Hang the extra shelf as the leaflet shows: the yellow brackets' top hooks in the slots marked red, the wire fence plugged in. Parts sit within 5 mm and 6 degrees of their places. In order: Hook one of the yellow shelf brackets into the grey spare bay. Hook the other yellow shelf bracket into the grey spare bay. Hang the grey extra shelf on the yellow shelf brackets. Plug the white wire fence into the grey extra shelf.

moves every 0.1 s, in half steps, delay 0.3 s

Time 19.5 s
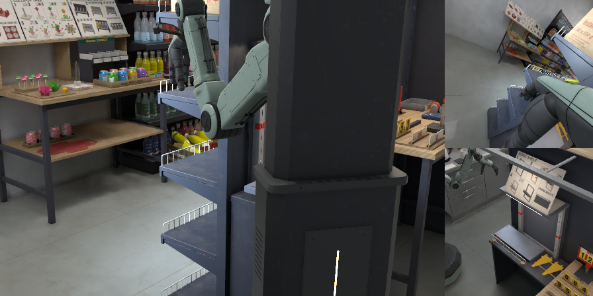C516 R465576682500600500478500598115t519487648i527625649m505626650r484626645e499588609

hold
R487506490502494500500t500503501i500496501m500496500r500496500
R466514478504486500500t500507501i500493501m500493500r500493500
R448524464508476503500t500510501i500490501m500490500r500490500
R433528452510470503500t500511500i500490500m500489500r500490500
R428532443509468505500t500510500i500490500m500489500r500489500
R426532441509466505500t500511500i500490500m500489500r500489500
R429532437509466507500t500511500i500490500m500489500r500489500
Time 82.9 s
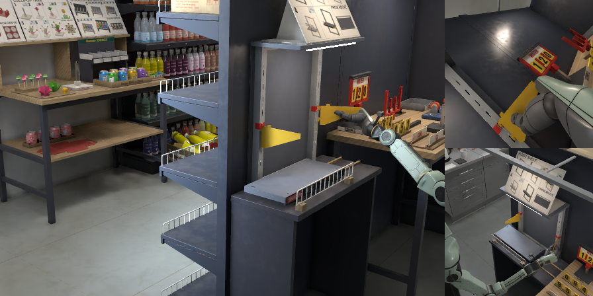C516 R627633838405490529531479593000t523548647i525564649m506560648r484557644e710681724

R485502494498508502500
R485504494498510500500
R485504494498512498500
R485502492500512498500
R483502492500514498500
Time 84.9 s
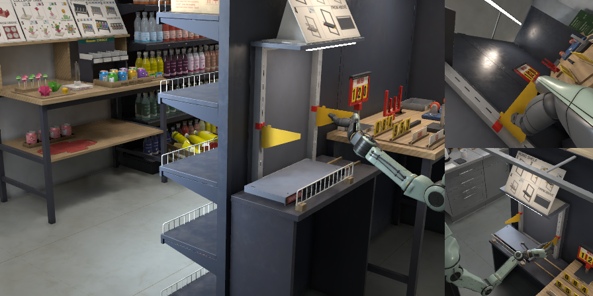C516 R620635830427488568568479570000t523548647i525564649m506561648r485557645e698681715

hold
R496502502
hold
hold
R496504504t500520492i501484493m500496498
R496506504t500509497i501493498m500498499
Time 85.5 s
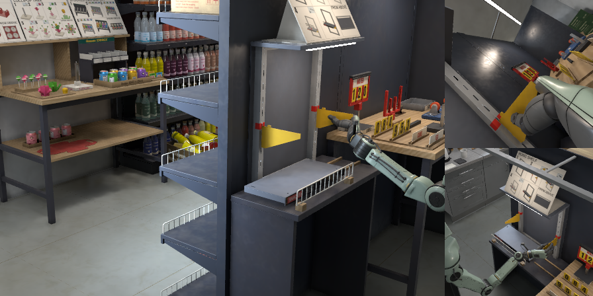C516 R620637830427488568568479570000t523548647i525564649m506561648r485557645e698681714

Rt500499500i500501500m501500500r500501500
R498504502m500501500
R502502500t499499500r500501500
R511500495t499500500i500501500m500501500r500502500
R531502479t499499500i500501500m500502500r500503500
R551502462t499494500i500507500m500507500r500507500
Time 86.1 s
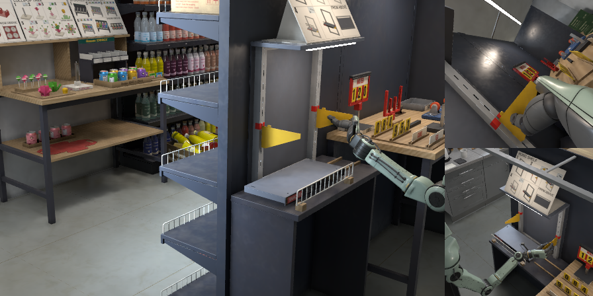C516 R619637830427488568568479570000t524546647i525566650m506562649r485557645e698681714

R567502445t497487501i501511500m500513501r500508500
R572500436500500498500t497485501i502513500m500514501r499520501
R555500428497500488500t497486501i502512500m500515501r500516501
R529500423495500477500t499488501i501511500m499514501r500518501
R499500425493498471500t499488500i501511500m499513500r500512500
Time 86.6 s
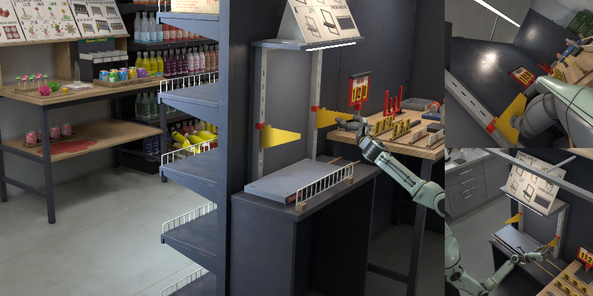C516 R631638821427489568568479570016t522537648i525574650m506572649r485565644e710688703

R480498433494498467500t500488500i500512500m500512500r500512500
R469500440494496465500t500488500i500512500m500511500r500513500
R466502444494494463500t500488500i500511500m500511500r500514500
R468502446494490463500t500488500i500511500m500511500r500514500
R468504446494488465500t500488500i500511500m500511500r500512500
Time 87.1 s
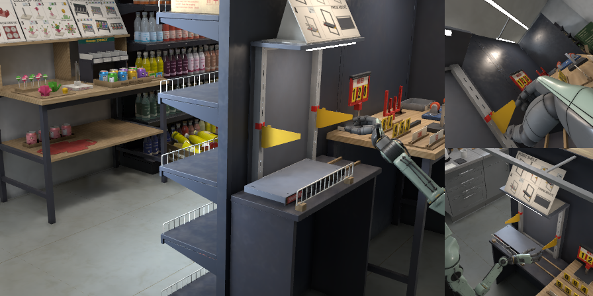C516 R635638803426508567562469572051t520520648i527590650m505591650r484588645e716691695

R466506450496488467500t500488500i500511500m500511500r500511500
R463506453498486468500t500489500i500511500m500511500r500511500
R463506455498484466500t500489500i500510500m500512500r500511500
R463508457498484468500t500490499i500511500m500512500r500511500
R460510459500482468500t500493499i500510499m500511500r500509500
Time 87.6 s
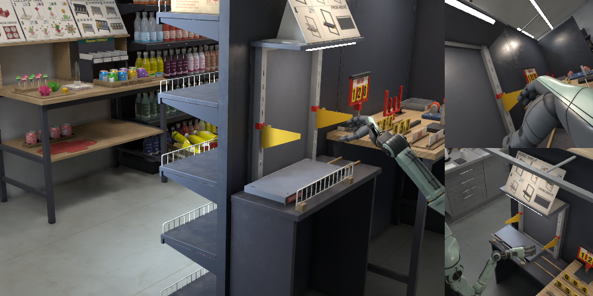C516 R625641786429538560541453578091t520500649i527610650m505610650r484610646e712690693

R460512463500480468500r500507500
R460510465500480470500
R460512465502480470500
R458514465503478470500
R458514467503478472500
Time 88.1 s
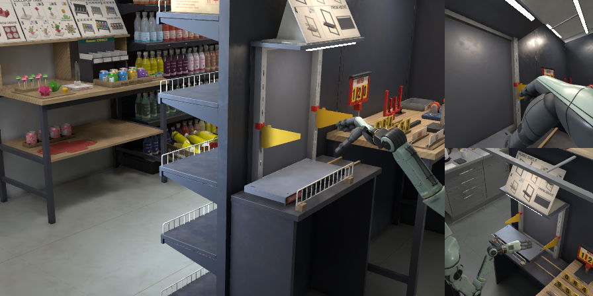C516 R616644776435558549515446583115t519487648i527625649m505625650r484625646e708689694

R457514469505476474500
R457514471505476474500
R459516471505476474500
R459514471507474475500
R457516473509474475500
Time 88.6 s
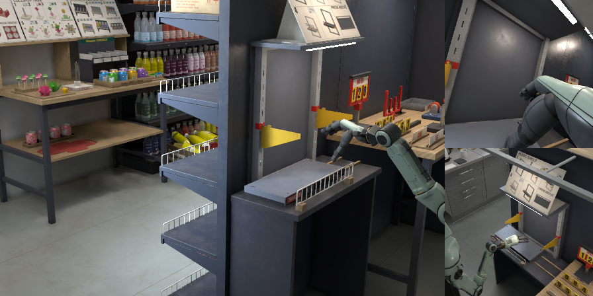C516 R604649766444573540483443580115t519487648i527625649m505626650r484626646e701687695

R457514473509474477500
R459516473509474479500
R463514475510474481500
R468514480508478483500
R476510485505484489500
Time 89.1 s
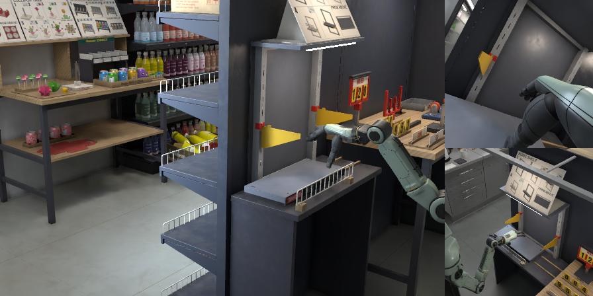C516 R593654758455583533451446568115t519487648i527625649m505626650r484626646e693684697

R487504490503492494500
hold
hold
hold
hold
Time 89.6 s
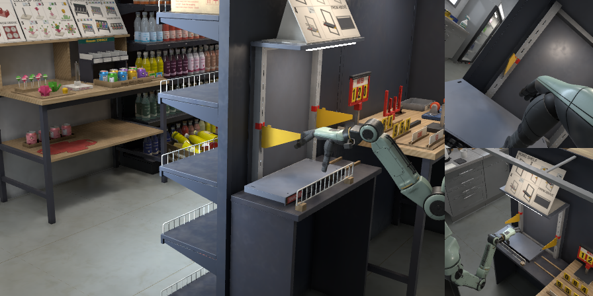C516 R586657753461586532433450555115t519487648i527625649m505626650r484626646e689682698

R496522504498500500500
R491546507496500498500
R489556509
R489554511498500498500
R489546511496500496500
R489538509
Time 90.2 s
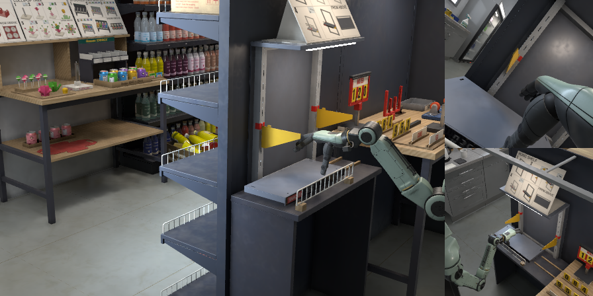C516 R585662753462587531432451555115t519487648i527625649m505626650r484626646e690682698

R489532511
R489530511500500500500
R486528513
R484526512502500502500t500504501
R487516509507500509500
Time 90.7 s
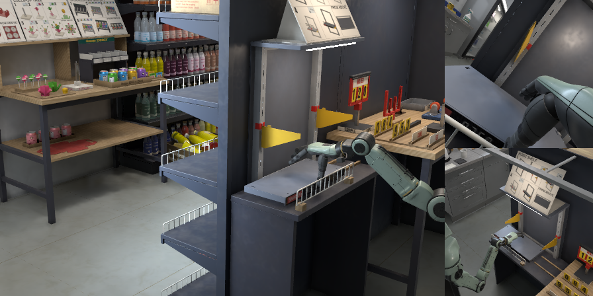C516 R581675756464589529431454556115t519484646i527625649m505626650r484626646e692683698

R491504507513500514500t500505502
R489500509511500513500
R484500512507500511500
R482502514505500509500t501510504
R482504516505500507500t502515505
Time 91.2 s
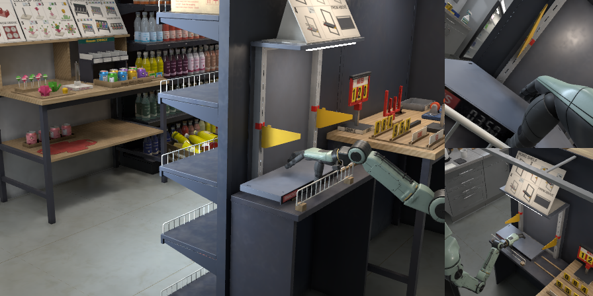C516 R578679759460586532433449554115t519484646i527625649m505626650r484626646e694684697

R484502512t503519507
R487500509505500507500t505524509
R489494507507500509500t505527510
R493488505507502509500t506531510
R496482504509502511500t506534511
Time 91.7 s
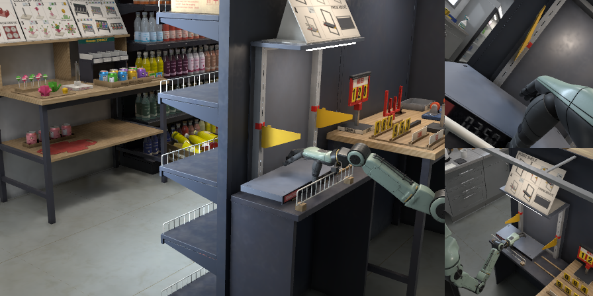C516 R576678761456583535436444552115t517473641i527625649m505626650r484626646e694684698

R496474502509500513500t506537511
R496468500510500515500t506539511
R496464500510502515500t506540511
R496464500510502515500t506541511
R498468500512502516500t506541510
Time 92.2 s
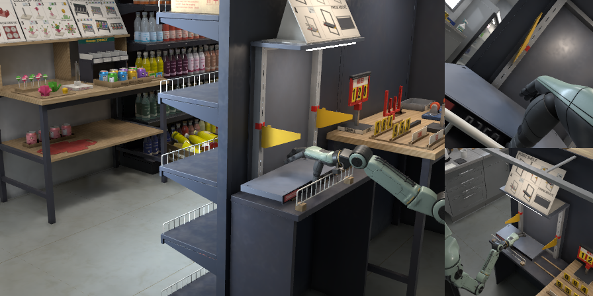C516 R577676760453579538438439550115t518474642i527625649m505626650r484626646e697685696

R494474499510500515500t506541510
R492480501t507540509
Rt508539509
R487492509503502508500
Rt509537508
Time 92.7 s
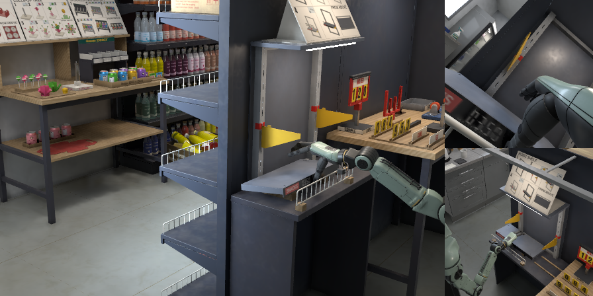C516 R579670759446572544443431545115t517479644i527625649m505626650r484626646e701687694

Rt510538508
R487494509t507522507i500498501m500498500r500498500
R492492503507502511500t504510504i500495501m500495500r500495500
R498490498510502515500t503507503
R503488494512502518500i500495500m500495500r500496500
R509486495512502518500t502509504i500496500m500495500r500496500
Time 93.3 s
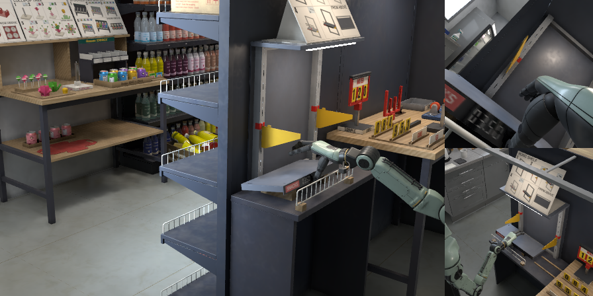C516 R579668758445571544444430544115t517480644i527624649m505625650r484625646e701687694

R509486493510500515500t502509504i500496500m500495500
R507486493511500513500i500496500m500495500r500496500
R505486495509500511500i500496500m500495500r500496500
R502484496507500511500i500496500m500495500r500496500
R502484498507500511500i500496500m500495500r500496500
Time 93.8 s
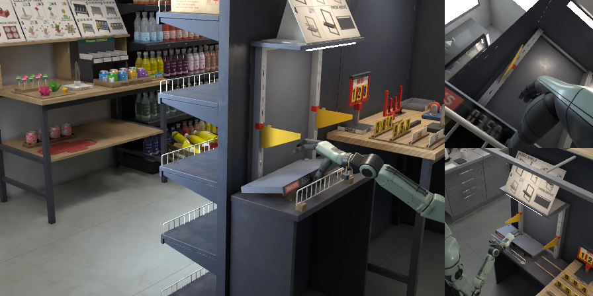C516 R581666757437559551454419537115t518481645i527615650m505616650r484618646e708690691

R502486498507500511500i500496500m500495500r500496500
R502486498507502511500i500496500m500495500r500496500
R500486498507500509500i500496500m500495500r500496500
R496488500505500507500i500496500m500495500r500496500
R496492504505500507500i500496500m500495500r499496500
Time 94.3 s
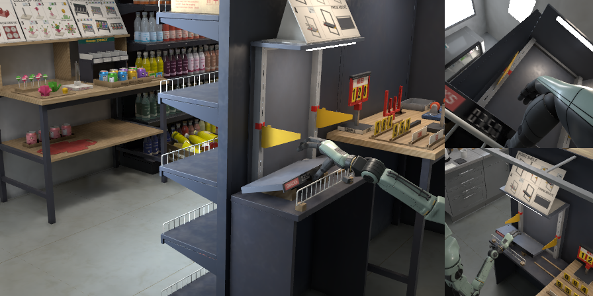C516 R582662756433550554461414532109t518481645i527609650m505609650r484612646e710690690

R496492504505500507500i501496500m500495500r499496500
R496492504503500506500i501496500m500495500r500496500
R493492505503500506500i500496500m500495500r500496500
R493492505503500506500i500495500m500495500r500495500
R495492505503500506500i500495500m500495500r500495500
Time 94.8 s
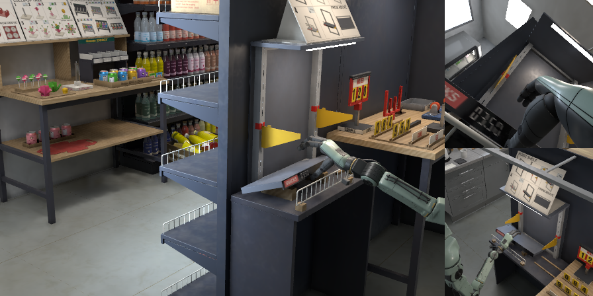C516 R582660756430544556466410527101t518482646i527603650m505601650r484605646e711690689

R495492505505502507500i500495500m500495500r500495500
R495494507i500495500m500495500r500495500
R493496507504500502500i500495500m500495500r500495500
R493496507i500495500m500495500r500495500
R493498507502500504500i500495500m500495500r500495500
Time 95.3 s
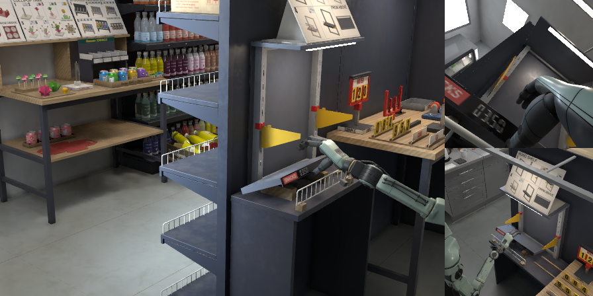C516 R580659757429539558470408525092t519483646i527595650m505593650r484598646e710690690

R493498509i500495500m500495500r500495500
R491498509504500504500i500495500m500495500r500495500
R493496507i500494500m500495500r500494500
R495496507504500504500i500494500m500495500r500494500
R495498507i500494500m500495500r500494500
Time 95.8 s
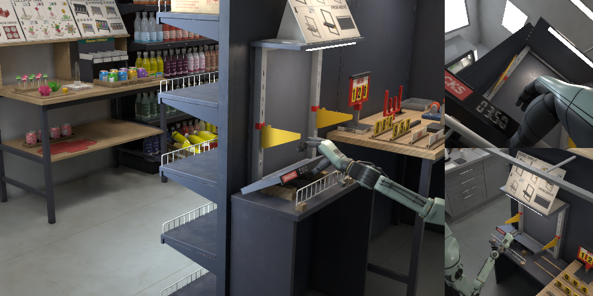C516 R579660758428537558471407523085t519483646i527588650m505586650r484591646e709690690

R493498507i500494500m500495500r500494500
R495498505i500494500m500495500r500494500
R498500504502502502500i500494500m500495500r500494500
R498500504i500494500m500495500r500494500
R496500502i500494500m500495500r500494500
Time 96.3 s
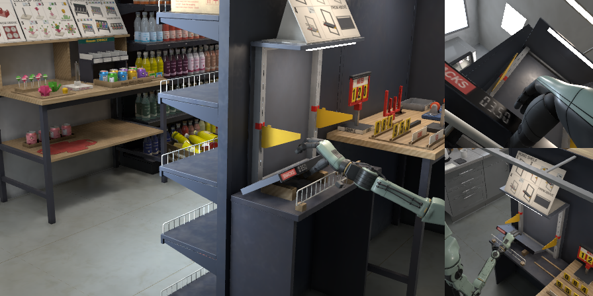C516 R577660759427535559473406522075t519485647i527579650m505578650r484582646e708689691

R496498502i500494500m500495500r500494500
R496498504i500494500m500495500r500494500
Ri500494500m500495500r500494500
R498498504i500494500m500495500r500494500
R498498504i500494500m500495500r500494500
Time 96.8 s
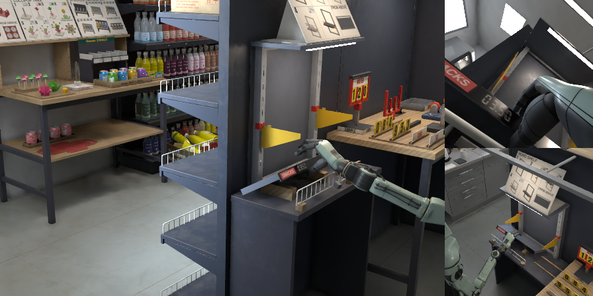C516 R577659760427534560474406521064t519486647i527569650m505570650r484572646e706689692

R498498504t500506502i500498499m500499500r500493499
Rt500514504i500495498m500499499r500494499
R498498502t500525505i499491495m500497497
Rt501535504i499486493m500493496
Rt501531502i499488494
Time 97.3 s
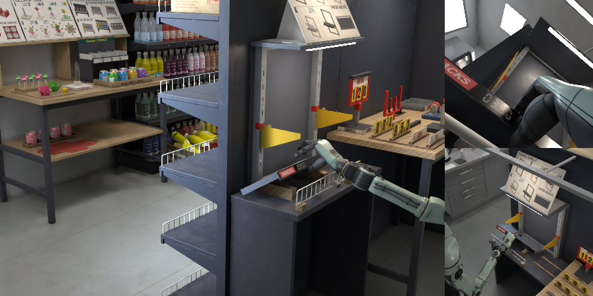C516 R576659761427534560474406521054t519490648i527562650m505565650r484562645e706689692

Rt501522500
Rt500512499i500493496m500498499r500499500
Rt500508499i500490495
Rt501527491i499484494m501491499r500498500
Rt501528490
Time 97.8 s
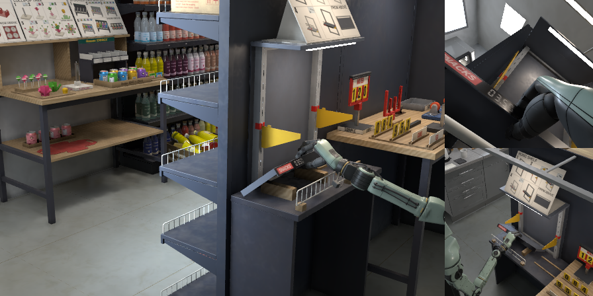C516 R575659761427533560474406521017t520520652i526554646m505558646r484560645e705689692

Rt500525491i499484493
Rt500515495i499482491
Rm500495497
Ri499483491
Rt500515497
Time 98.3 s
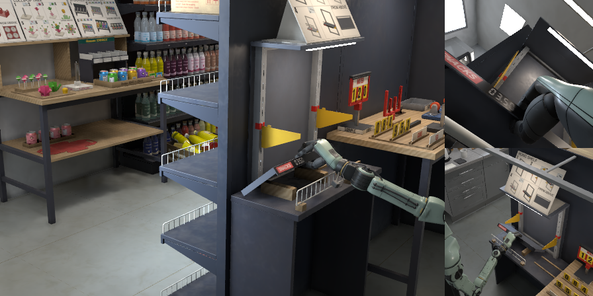C516 R575659761427532560475405520000t521533647i526552647m506553647r484558645e705689692

hold
hold
R502488496
R500472496i499483490
R500462496
R502458496
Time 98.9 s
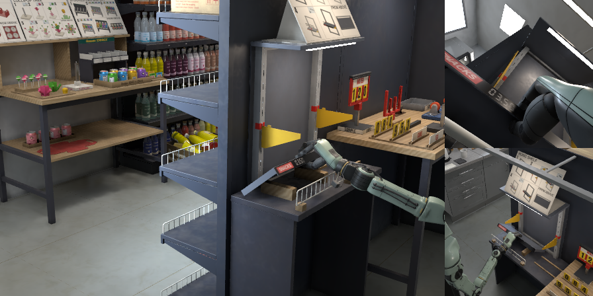C516 R575658761427532560475405520001t521531647i526551647m506551646r484558645e705689692

R507454495
R511452491t500517496m500496498
R520450482500500500500
R529454475
R536464472498500498500
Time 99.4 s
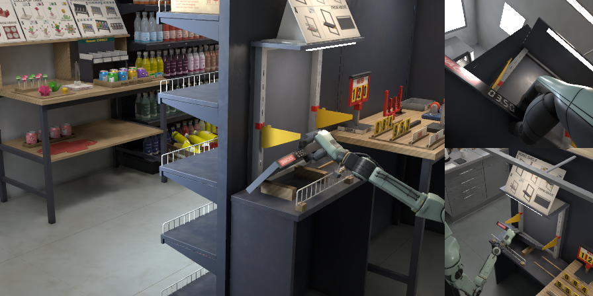C516 R576649761427534559474406522001t520529647i526548645m506550646r484558645e703688693

R536476472498498496500
R522486480
R509494493500500500500i499485492m501496497
R500494500
hold
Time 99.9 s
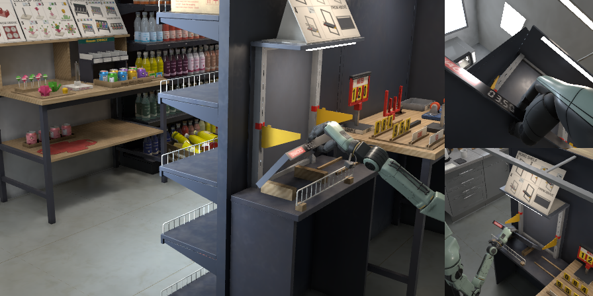C516 R584641754428537558471407523001t520528647i526548645m505550646r484558645e706689691

hold
R502496498502500502500
R513490491498500500500
R533480476495500493500
R549460463491500489500
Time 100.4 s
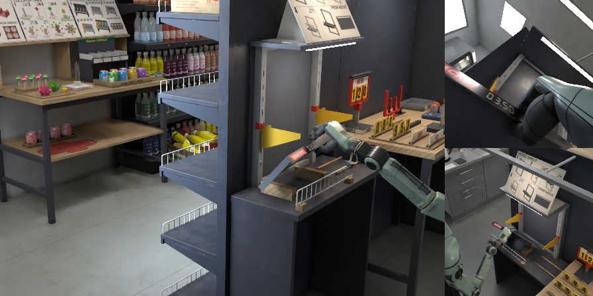C516 R584641754428537558471407523002t519527647i526548645m507549645r484558645e707689690

R555442462489500487500
R550426470489500487500t503520496i499485491m500496497
R543414481489500487500
R538406488491500489500
R535404492491500489500
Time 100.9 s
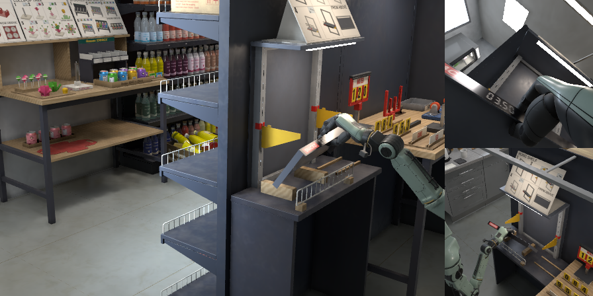C516 R594632747432548555463412530002t519526647i526547645m507549645r484558645e708690689

R535404496493500491500
R532404504497500494500
R529404511
R526402515
R522406523502502502500i499485491
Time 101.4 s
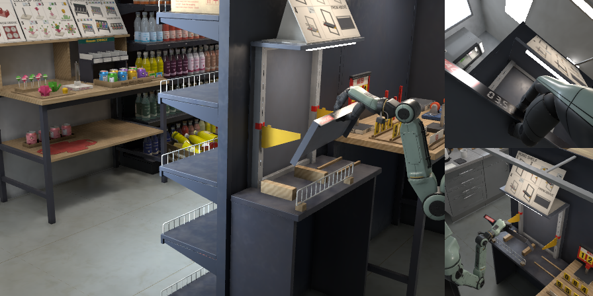C516 R605606745437559551454419537002t520526647i526547645m506549645r484558645e682678699

R516414534505502507500
R504432551511500513500
R492456570516500522500
R479482580517500524500
R469502579516502522500i499484490
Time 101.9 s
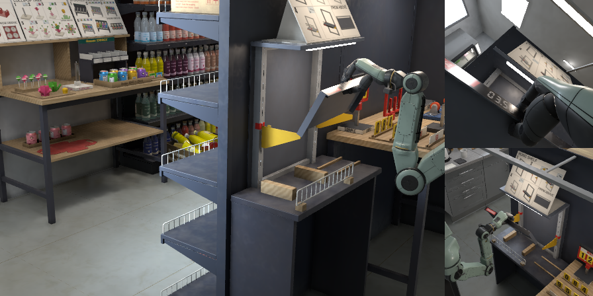C516 R609583753435554553458416534002t520526647i526547645m506549645r484558645e668663714

R463516572510504517500
R458528566505506513500
R461530558503506508500
R467526544503506506500
R481518528501504506500
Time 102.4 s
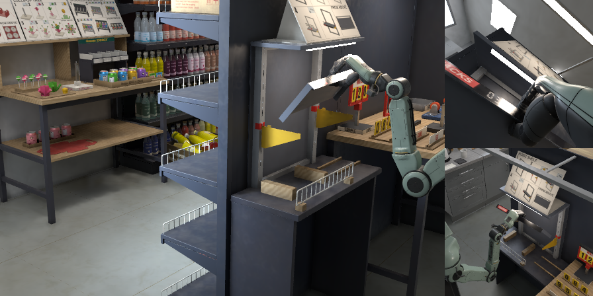C516 R601583773429539559471408526002t520526647i526546644m506549645r484558645e677669718

R493506509t502521496m501496496
hold
R502496496
hold
hold
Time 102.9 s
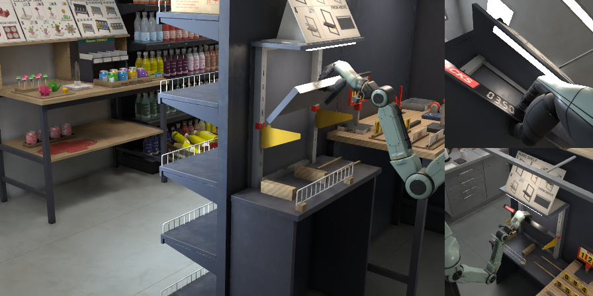C516 R594588782430536561476407527002t519526647i526546644m506548644r484558645e680671718

hold
hold
R502494498
R502492498
R504492496
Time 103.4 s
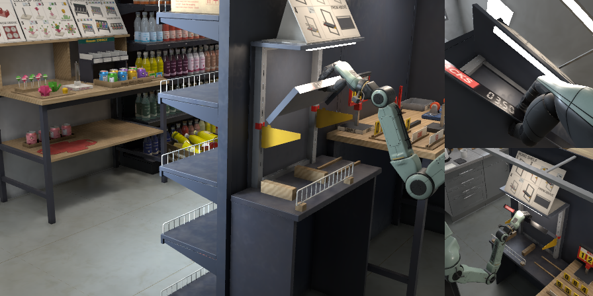C516 R594589782430536562476407527002t519526648i526546644m506549644r484558645e680671717

R504494496
hold
Rt503522496i499483490
R500498500
R498506504504500504500
R493516505507500509500
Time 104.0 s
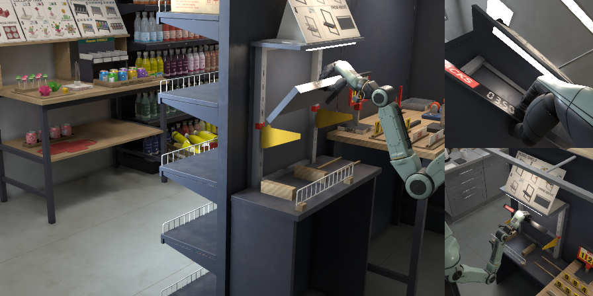C516 R595588782430536562476407527002t519526648i526547645m506549644r484558645e680671718

R493520507507500509500
R493520505505500509500
R496518504505500507500
R498516500505500507500
R500514500
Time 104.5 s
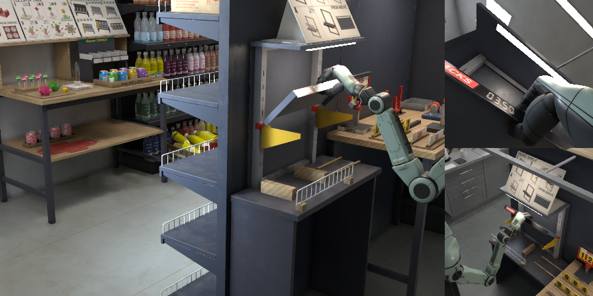C516 R593593784428530563481405523003t519525648i526546645m506548644r484558645e684674715

R502514498504500504500
R504512496505498507500
R504512496
R504514496504500504500
R504512496505500505500
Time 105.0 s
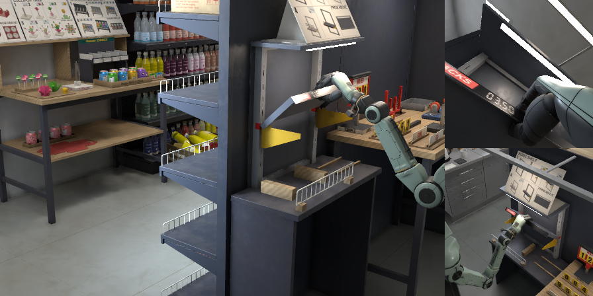C516 R592597784427525564484403521003t519525648i526546645m506548644r484558645e687677713

R502508498504500504500
hold
hold
hold
hold
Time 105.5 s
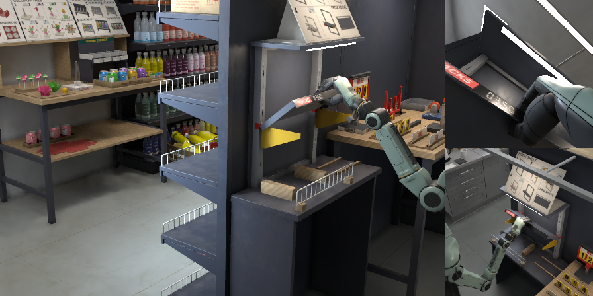C516 R593600783426521564487402518002t519526648i526546645m506548643r484558645e691680710

R500506500500500498500t502512499i499491496m500498499
R504510496t500499500i500499500m500499500
R507516495500498498500i500499500m500501500r500501500
R507520495498498496500i500501500
R507522495496498496500t500501500m500502500r500502500
R507524495496498496500i500503501m500502500r500502500
R507528495t501500500i500507501m499506501r500506500
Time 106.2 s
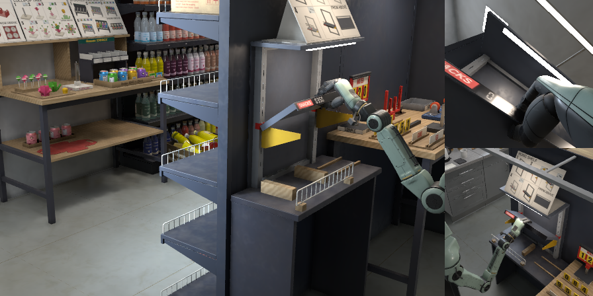C516 R594603782426522563486403518007t519522648i526547645m506549644r484559645e693681709

R507532495499500494500t501501500i501522502m499516503r500508500
R507534495497498494500t501499500i500530501m499522504r500514500
R505534495497498494500t501496500i500537503m500523504r500517500
R505534495497498494500t500493501i500524503m500522503r500521501
R502534496497498494500t500490500i501515502m500516502r500514501
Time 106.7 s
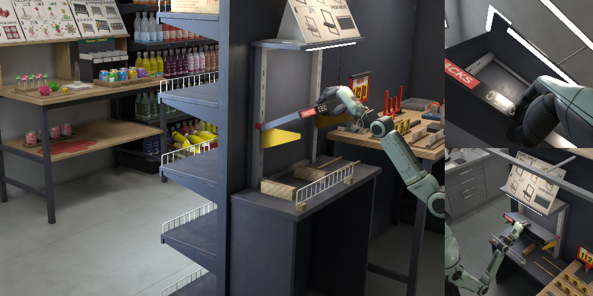C516 R596611781426526562482404519023t519517648i527559646m505560646r484566645e697683706

R502534498496500496500t500489500i501509501m500517501r500516500
R502534498496500496500
R500534498496498496500
R500532500496498496500
R500530500498498496500t499502500
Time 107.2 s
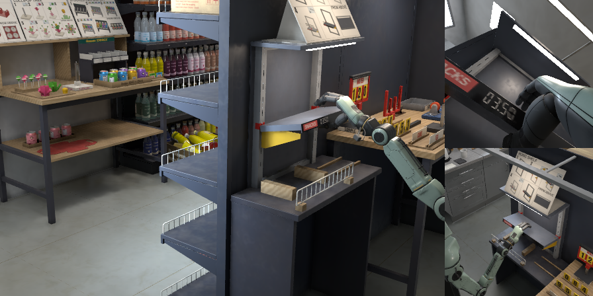C516 R597621780427531561478405522071t520502648i527594650m505591650r484592646e702686703

R498528500t499503500
R498526500500500498500t499504501
R498524500t499504501
R498524500500498498500t500504501
R498520502
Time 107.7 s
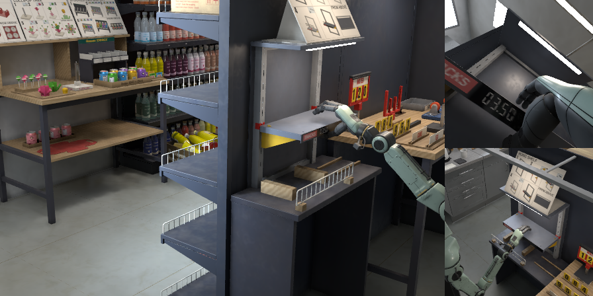C516 R597630780427533560475406522075t519501648i527596650m505595650r484596645e706688700

R500512502t500503500
R500504500t500503500
Rt500503500
Rt500503500
Rt500503500
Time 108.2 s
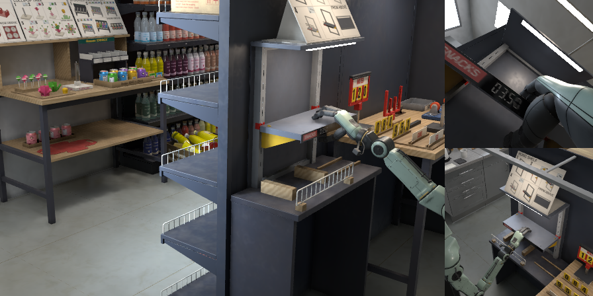C516 R596635780427534559474406521069t519507649i527596650m505595650r484596645e708688699

Rt500503500
Rt500503500
R498500502t500503500
Rt500504500
hold
Rt500503500
Rt500503500
R513500489i500496500m500497500r500497500
